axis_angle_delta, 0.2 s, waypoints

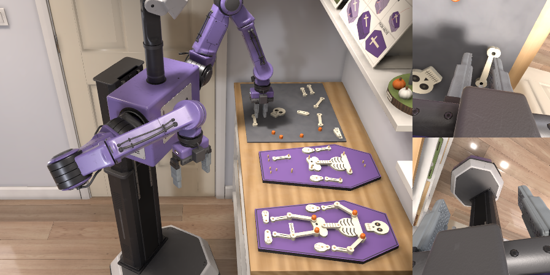R 343 -267 286, 0 0 -100, -38 -93 0, 94. L 270 442 66, 2 -1 -100, -83 -56 -1, 26. Base. Camera 866 -1117 1146, -39 71 -59, 88 48 -1

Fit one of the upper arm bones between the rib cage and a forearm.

right position: 0.1 0.0 0.0; rotation: -0.95 -0.31 -0.01 0.1
left position: -3.0 1.8 -1.5; rotation: 0.12 0.14 -0.98 5.6
base: 0.0 0.0 0.0
